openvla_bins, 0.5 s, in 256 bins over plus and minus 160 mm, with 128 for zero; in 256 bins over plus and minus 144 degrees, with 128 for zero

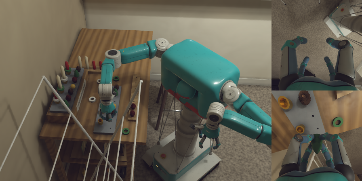R -155 152 1599, 0 72 69, 35 65 -67, 23, tips 0 -18 122, 19 0 122, 0 18 122, -18 0 122. L 350 249 1374, 1 72 70, -63 -54 56, 70, tips 0 42 123, 41 0 123, 0 -41 123, -42 0 123. Base. Camera 2100, 0 -72 -70

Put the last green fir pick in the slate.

129 145 144 128 128 128 15 128 128 128 127 128 128 128 127 128 128 128 128 128 128 128 128 128 128 142 128 128 128 128 128 128 128 128 128 128 128 128 128 128 128
